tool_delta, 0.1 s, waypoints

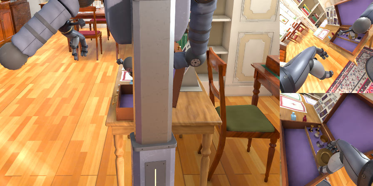R -3 603 1455, -8 99 12, 72 -3 69, 72, tips 16 3 124, 21 90 126, 4 92 126, -12 87 122, -28 89 109. L -290 365 1341, 0 100 0, -38 0 -92, 52, tips 15 -13 125, 23 -81 126, 6 -80 125, -10 -40 66, -22 -39 59. Base. Camera 742, -1 39 92, 100 2 0

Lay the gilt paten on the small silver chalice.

R508508500499500510486t500516500i499491500m500494500r500499500l500500500 L500500500499500500500t500501500i501500500m500500500r500500500l500500500 B500500500
